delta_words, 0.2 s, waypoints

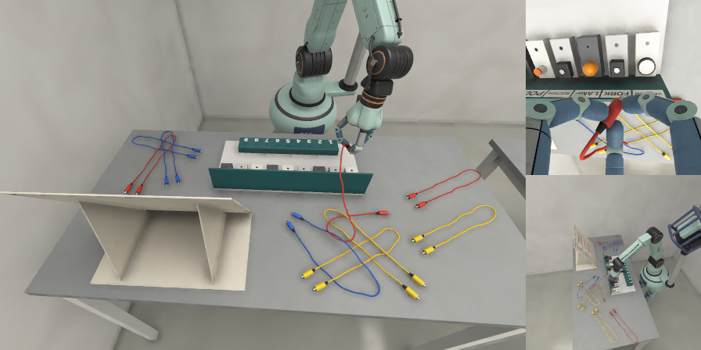R 251 507 560, -14 99 -7, 78 7 -62, 15, tips 0 -14 132, 16 10 142, -11 8 132. Base. Camera 688, -2 74 67, 100 2 0

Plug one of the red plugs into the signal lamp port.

R left 56 down 58 away 38 tipnear 6 tipleft 14 close 15t500505497i499499500m505493495 B500500500
